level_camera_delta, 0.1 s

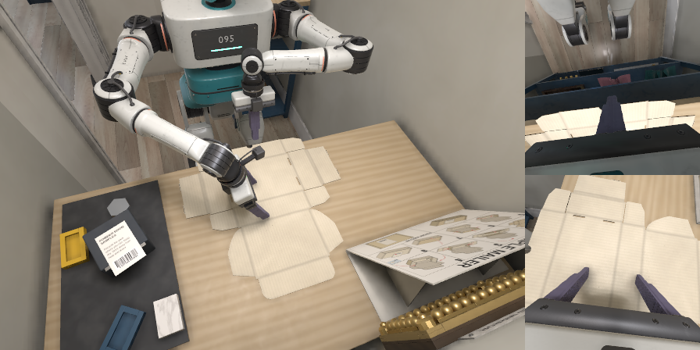R 29 732 391, 39 91 13, 32 0 -95, 110. L 15 727 636, 7 98 -20, 95 0 32, 0. Base. Camera 751, 5 84 54, 100 -6 0

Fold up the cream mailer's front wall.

R499521500500500501501 L507523499495502498501 B500500500
